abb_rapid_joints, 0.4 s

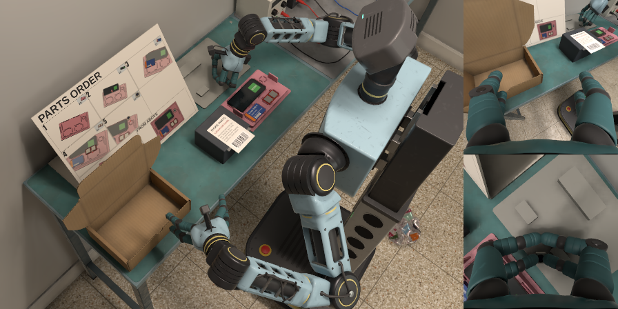R joints 49 30 -53 107 53 -86 102, 504 -48 27, 29 30 -91, 72 -70 0, 0, tips 19 -6 108, 19 7 108, -19 11 110, -19 -11 110. L joints -46 20 84 136 113 -93 44, 252 404 152, 68 -47 -56, -56 -83 2, 112, tips 19 66 131, 19 -66 131, -19 -66 131, -19 66 131. Torso joints 598. Base. Camera -27 799 1247, 24 -45 -86, -83 -56 6
T_ROB_R: MoveAbsJ [48.6,29.6,-52.5,106.6,52.6,-86.3,102.3], vmax, fine, tool0;
T_ROB_R: g_MoveTo 0.0;
T_ROB_R: Set_thumb [18.6,-6.0,108.2];
T_ROB_R: Set_index [18.6,7.2,108.0];
T_ROB_R: Set_middle [-18.6,10.6,109.7];
T_ROB_R: Set_ring [-18.6,-11.3,109.5];
T_ROB_L: MoveAbsJ [-45.6,19.7,83.8,135.6,113.3,-92.5,43.7], vmax, fine, tool0;
T_ROB_L: g_MoveTo 111.7;
T_ROB_L: Set_thumb [18.6,66.1,131.0];
T_ROB_L: Set_index [18.6,-66.2,131.0];
T_ROB_L: Set_middle [-18.6,-66.2,131.0];
T_ROB_L: Set_ring [-18.6,66.1,131.0];
Set_torso [598.1];
Set_base [0.0,0.0,0.0];

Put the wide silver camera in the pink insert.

T_ROB_R: MoveAbsJ [46.5,41.2,-45.7,118.4,69.1,-89.2,83.7], vmax, fine, tool0;
T_ROB_R: Set_thumb [18.6,-4.8,107.9];
T_ROB_R: Set_index [18.6,6.4,108.0];
T_ROB_R: Set_middle [-18.6,6.2,107.1];
T_ROB_R: Set_ring [-18.6,-6.9,106.9];
Set_base [0.0,-0.1,0.0];
